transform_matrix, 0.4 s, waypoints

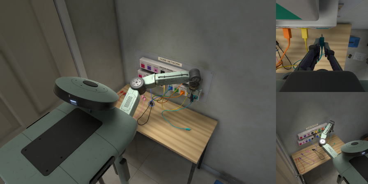R 815 -206 204, 21 0 -98, 0 -100 0, 12. Base. Camera -167 -499 1123, 59 48 -65, 59 -81 -6
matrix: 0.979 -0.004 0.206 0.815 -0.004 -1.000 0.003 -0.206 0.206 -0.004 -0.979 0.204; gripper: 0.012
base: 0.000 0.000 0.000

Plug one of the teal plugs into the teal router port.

matrix: 0.977 -0.003 0.213 0.820 -0.003 -1.000 0.002 -0.207 0.212 -0.003 -0.977 0.203; gripper: 0.000
